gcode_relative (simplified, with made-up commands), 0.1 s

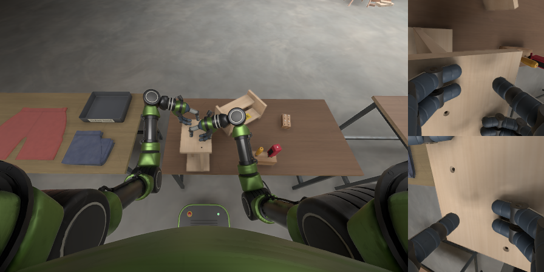R 467 37 363, 0 51 -86, 1 -86 -51, 35, tips 0 -27 145, 12 25 147, -12 25 147. L 567 59 362, 1 -51 -86, 0 -86 50, 34, tips 0 27 145, 12 -24 146, -12 -24 146. Base. Head 0 60. Camera 96 0 1013, 50 0 -87, 0 -100 0

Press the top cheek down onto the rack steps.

T1 G91 G1 X0.4 Y-0.4 Z8.4 A0.0 B0.0 C0.0 S48.0
T1 M100 (middle) 0.0 1.2 0.2
T2 G91 G1 X0.4 Y2.7 Z8.5 A0.4 B-0.2 C0.0 S48.1
T2 M100 (index) 0.0 -0.9 0.4
